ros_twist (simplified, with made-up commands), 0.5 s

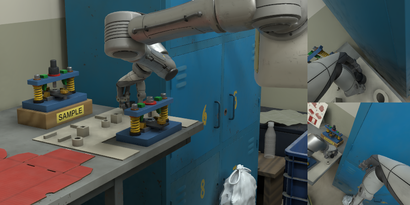R 288 -456 312, -11 12 -99, 94 -31 -14, 104, tips 9 -10 133, 25 112 135, 7 113 135, -11 113 131. L 542 -294 20, 0 0 -100, -87 50 0, 36, tips 14 -24 134, 25 -76 135, 7 -76 135, -11 -44 71. Camera 89 1317 466, 22 -94 -25, -97 -23 -1

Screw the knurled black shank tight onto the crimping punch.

right_twist: {linear: {x: 0.000, y: 0.000, z: 0.000}, angular: {x: 0.00, y: 0.00, z: 0.00}}
right_gripper: {position: 0.104}
right_thumb: {thumb_x: 0.000, thumb_y: 0.000, thumb_z: 0.000}
right_index: {index_x: 0.000, index_y: 0.000, index_z: 0.000}
right_middle: {middle_x: 0.000, middle_y: 0.000, middle_z: 0.000}
right_ring: {ring_x: 0.000, ring_y: 0.000, ring_z: 0.000}
left_twist: {linear: {x: 0.000, y: 0.000, z: 0.000}, angular: {x: 0.00, y: 0.00, z: 0.00}}
left_gripper: {position: 0.026}
left_thumb: {thumb_x: 0.000, thumb_y: -0.009, thumb_z: -0.002}
left_index: {index_x: 0.000, index_y: 0.008, index_z: -0.002}
left_middle: {middle_x: 0.000, middle_y: 0.011, middle_z: -0.001}
left_ring: {ring_x: 0.000, ring_y: 0.000, ring_z: 0.000}
